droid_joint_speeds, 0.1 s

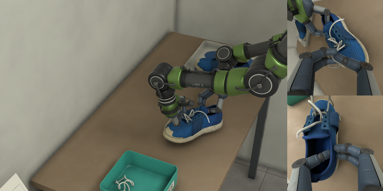R joints -11 8 57 56 -81 12, 487 15 56, 37 55 -75, 82 -57 0, 1, tips 0 -11 128, 12 6 129, -12 8 131. L joints 1 19 62 2 -94 -85, 529 134 119, -11 -67 -73, -23 73 -64, 0, tips 0 4 129, 12 -4 132, -12 -1 130. Torso joints 822. Base. Camera 23 1437 1213, 37 -72 -59, -89 -45 -1

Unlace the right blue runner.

[0.00, 0.00, 0.00, 0.00, 0.00, 0.00, 1.00, 0.000, 0.000, 0.000, 0.000, 0.000, 0.000, 0.000, 0.000, 0.000, -0.04, -0.09, 0.13, -0.04, 0.04, 0.05, 1.00, 0.000, 0.000, 0.000, 0.000, 0.000, 0.000, 0.000, 0.000, 0.000, 0.000, 0.000, 0.000, 0.00]
